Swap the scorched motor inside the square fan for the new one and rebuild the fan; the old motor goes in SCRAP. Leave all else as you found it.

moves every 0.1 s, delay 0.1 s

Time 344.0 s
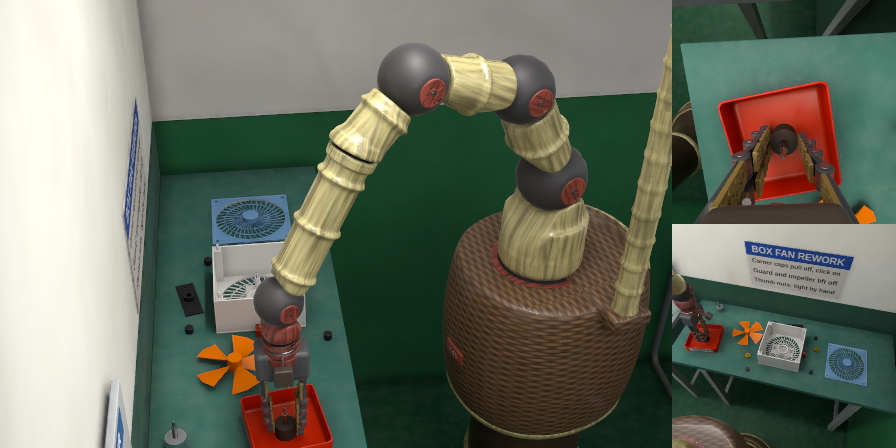C536 R478826554501600500401501488043e531670584

hold
hold
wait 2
R500496501
R500493501
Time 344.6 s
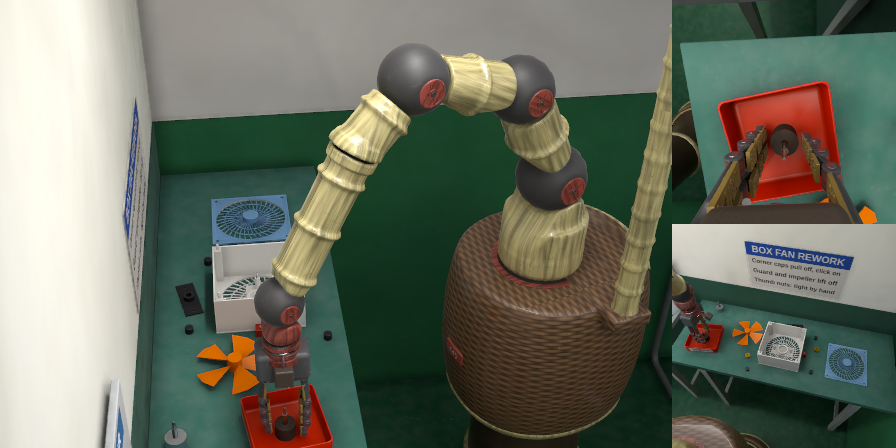C536 R478826554501600500401501488049e531670584

R500484501
R501475501
R500467501
R501465501500500500503
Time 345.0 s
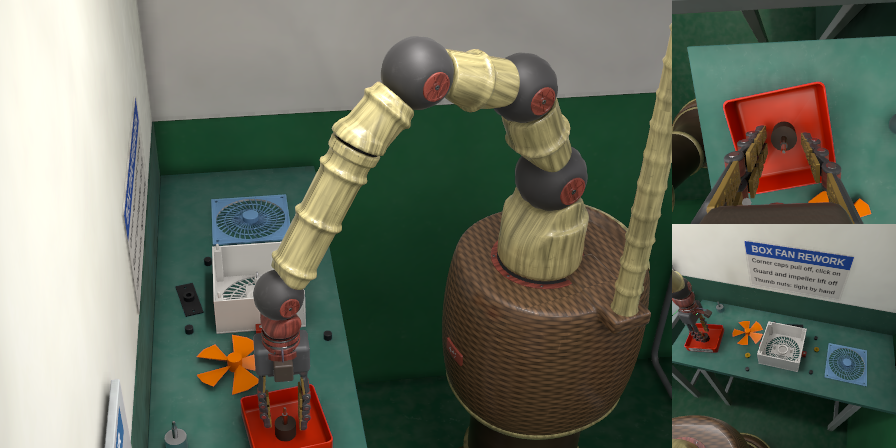C536 R478819554501600500401501488049e535665587

R499469501500502500500
R496476501500507500500
R487486499499517500500
R477493497499527501500
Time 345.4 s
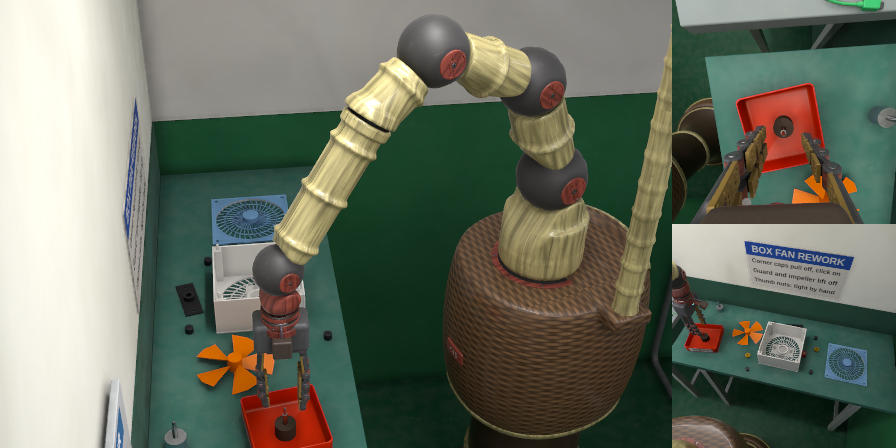C536 R477808554500600500400500494052e538660589

R464498495499537502500
R453498493499543502500
R445498492498547502500
R442498492498548502500
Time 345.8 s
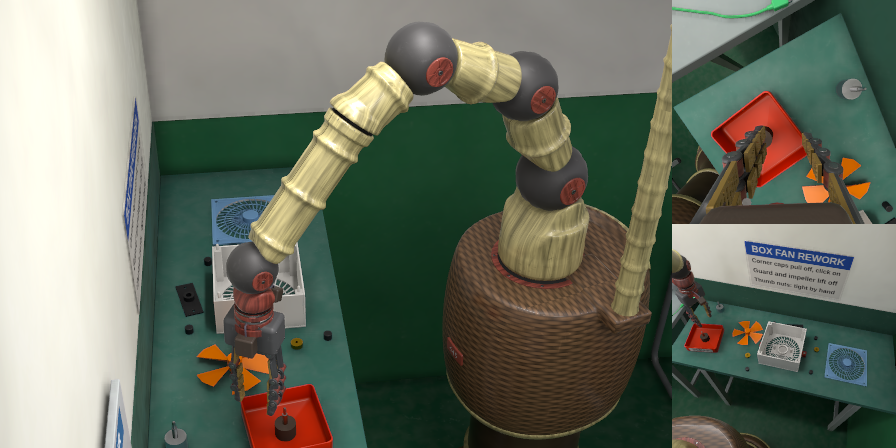C536 R461807551498600499411498546052e529667587

R443498492498548503500
R447498493497546503500
R458502495497541503500
R470506496497535503500
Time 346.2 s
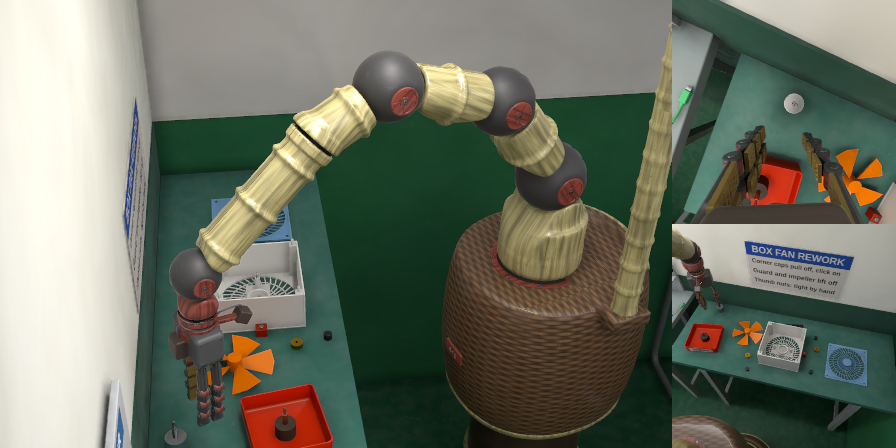C536 R438807547495600499459498591052e519678585

R483507498498524502500
R492505499498513502500
R498502501
hold
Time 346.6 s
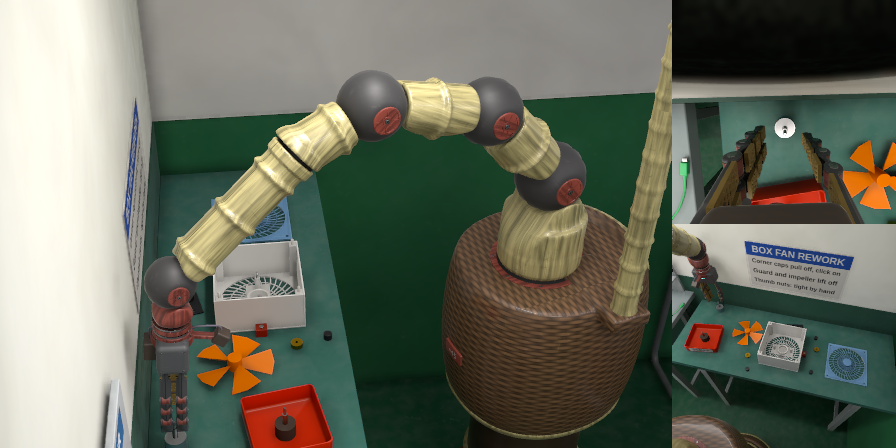C536 R431811546492600499488500599052e516682585

hold
R501499501500500500500
hold
hold
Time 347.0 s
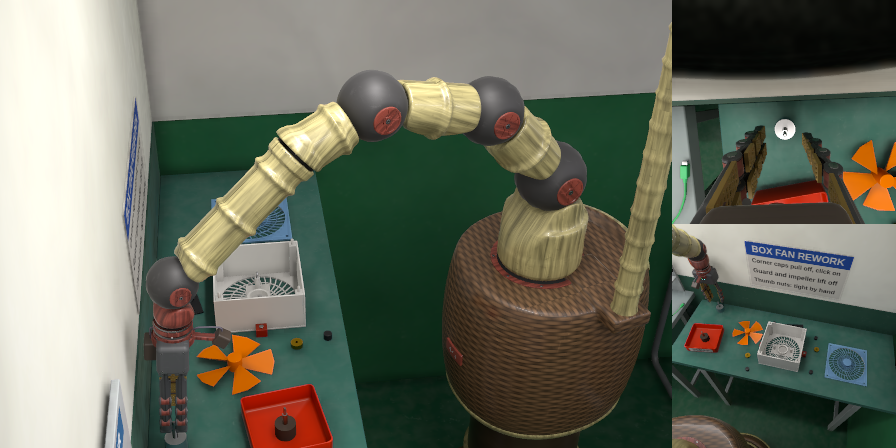C536 R431811546492600499488500599052e516682585

R500499501
R500502502
R499509502
R499515503
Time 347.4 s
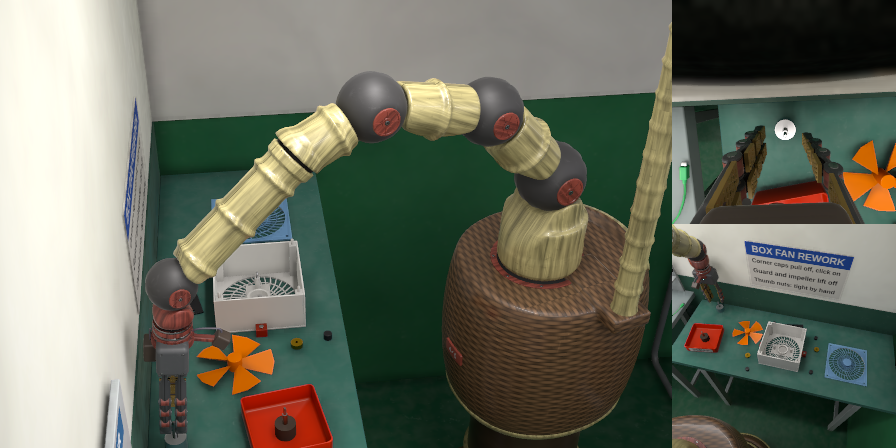C536 R431812546492600499488500599052e515683584

R500520502
R500522502
R500521501
R501518502500500500479
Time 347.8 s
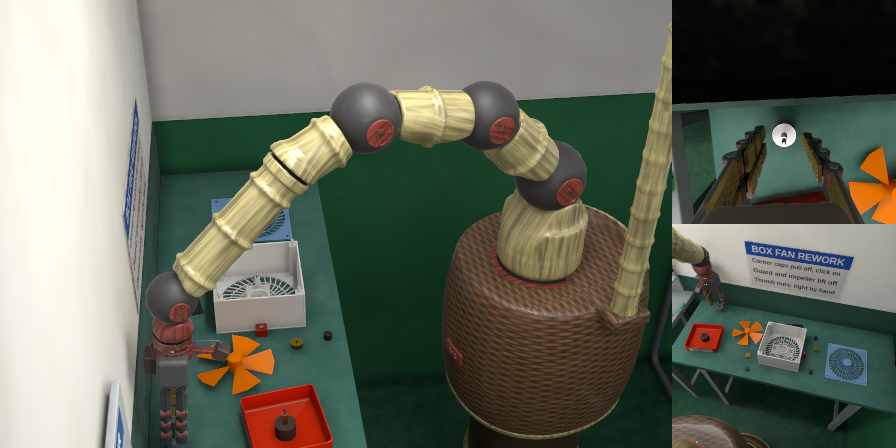C536 R430821547492600499488500599052e513689583

R501512501
R501505501
R501501501
hold
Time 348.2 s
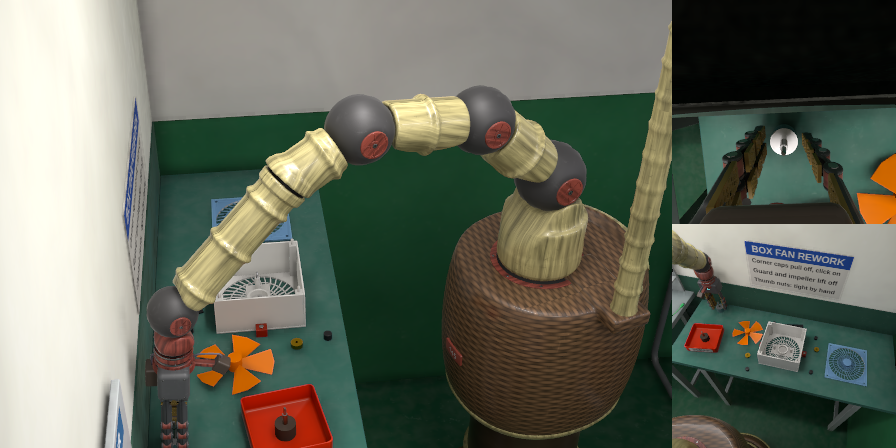C536 R430826547492600499488500599047e512691583

hold
hold
R500496501
R501493502500500500492
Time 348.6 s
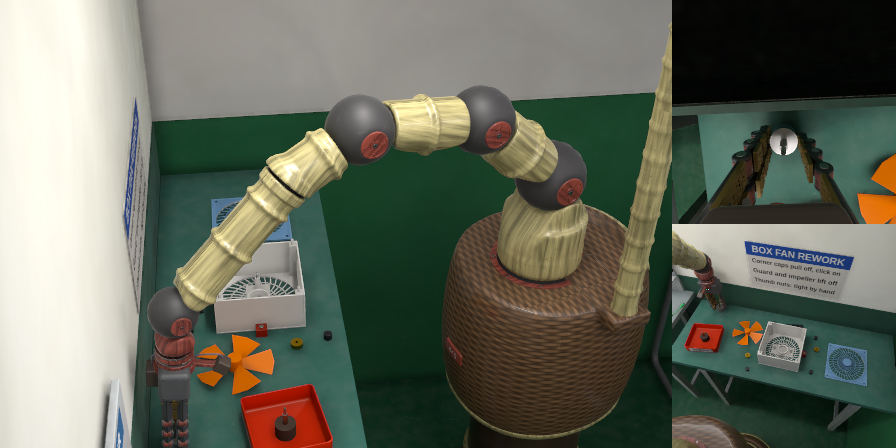C536 R430826547492600499488500599037e512691583

R501485503
R502475506500498500500
R504464513500495500500
R506458522500492500500
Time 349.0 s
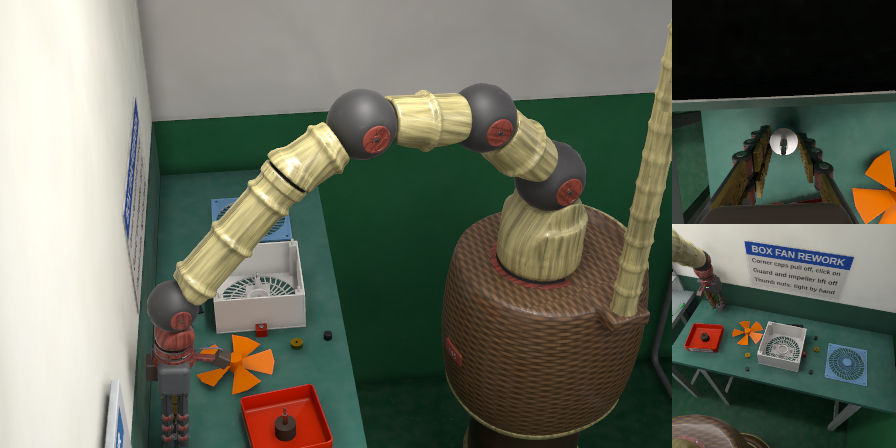C536 R430820548492600499486500599037e514685585

R510458535500487499500
R513462545500482499500
R516472554501478499500
R517481558501475499500
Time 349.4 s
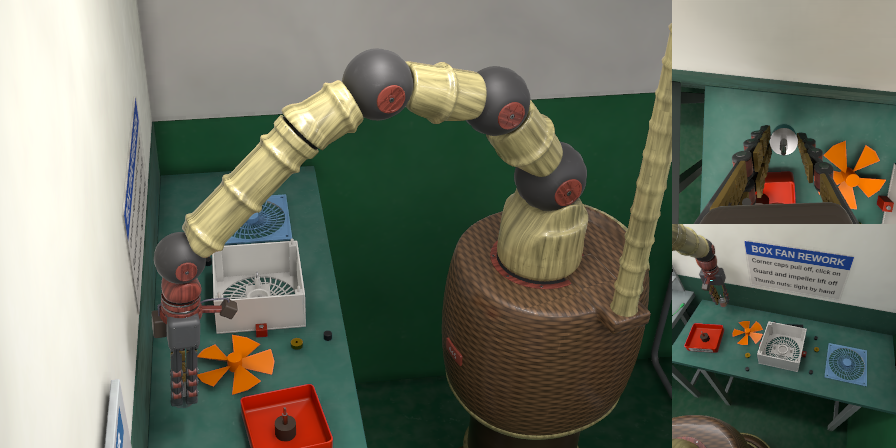C536 R435804562493600497466500594037e521670596

R518490560501472498500
R518495560501471499500
R518499561501472499500
R518499561501472499500
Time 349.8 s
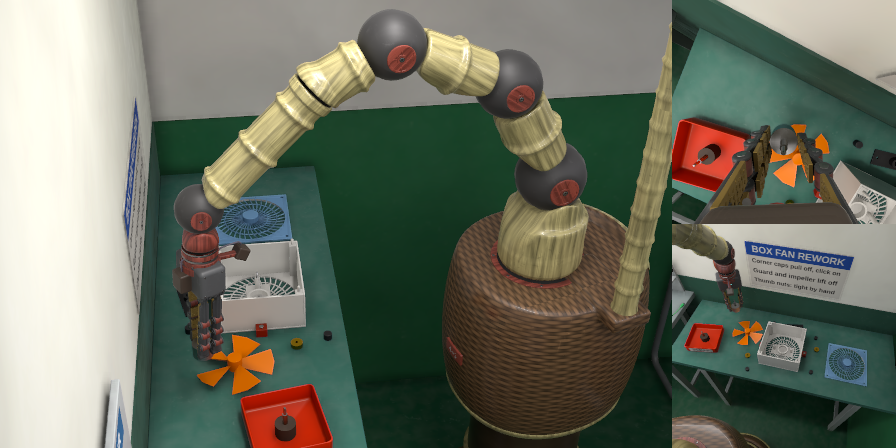C536 R442801586495600495433500574037e526663609

R518499560500472499500
R518498559500471500500
R518498559500471500500
R519498560500472500500
